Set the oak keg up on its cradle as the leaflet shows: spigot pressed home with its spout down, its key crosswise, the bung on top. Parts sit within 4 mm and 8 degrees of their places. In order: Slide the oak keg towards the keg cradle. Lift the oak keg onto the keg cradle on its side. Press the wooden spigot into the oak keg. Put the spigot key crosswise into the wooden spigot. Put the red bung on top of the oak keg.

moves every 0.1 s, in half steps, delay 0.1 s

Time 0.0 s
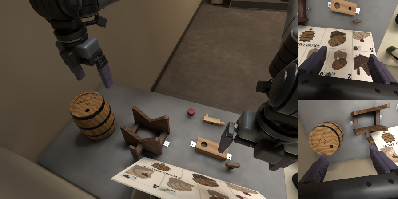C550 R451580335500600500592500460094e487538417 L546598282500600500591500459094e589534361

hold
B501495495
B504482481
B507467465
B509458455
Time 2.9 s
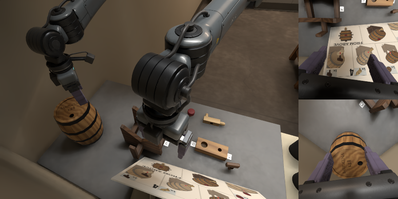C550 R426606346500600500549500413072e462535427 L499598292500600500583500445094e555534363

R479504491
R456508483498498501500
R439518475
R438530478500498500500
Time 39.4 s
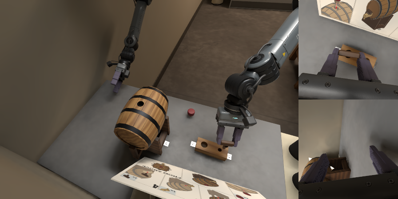C550 R439649395469528409480592535094e485576509 L555642312490588453402500521043e625555388

L434452578500506500500e503498503
L429454573500506500500
L424456572500506500500
L422460571500506500500
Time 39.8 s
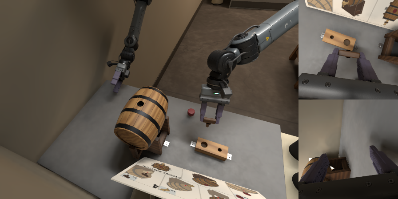C550 R438649395469528409480592535094e485576509 L541630330488588454403500526043e627554388

L419462570500506500500
L417464568502508499500
L415468567502508499500
L413476567500508500500
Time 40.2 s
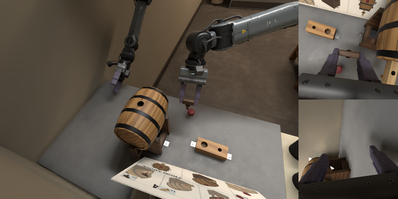C550 R438649395469528409480592535094e485576509 L523621345485588454405500531043e619553370

L413482561500508500500
L415492552502508499500
L421506546502510499500
L443512528500510500500
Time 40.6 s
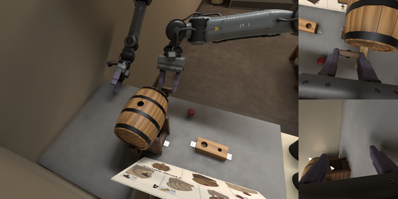C550 R438649395469528409480592535094e485576509 L504617358483588455407501536043e598555355

L465512509
L486508504
L497502503500502500500
L499500498
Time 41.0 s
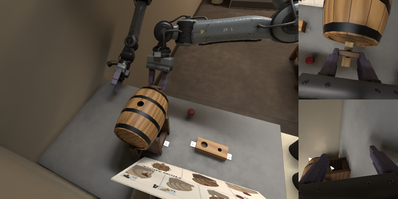C550 R438649395469528409480592535094e485576509 L496620362481588456408501540043e590559357

hold
hold
L500504500499500502500
L499506498
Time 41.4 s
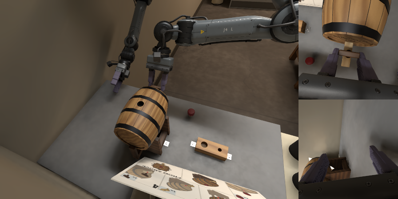C550 R438649395469528409480592535094e485576509 L495620361481588456409501541043e590559357

L499510498
L500516500500500500500
L501520502
L500520500
